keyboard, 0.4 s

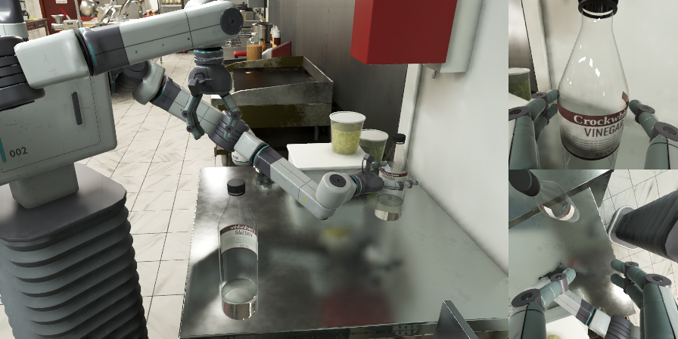R -93 293 825, 0 100 0, -96 0 28, 50, tips 0 -34 145, 12 33 147, -12 33 147. L 410 510 1051, 87 5 48, 48 0 -87, 100, tips 0 61 146, 12 -55 147, -12 -58 147. Camera 648, 0 42 91, 100 1 0

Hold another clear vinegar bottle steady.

R> r1 e43 L> d18 f3 w10 x12 thumb 0 -5 0 index 0 6 0 middle 0 5 0
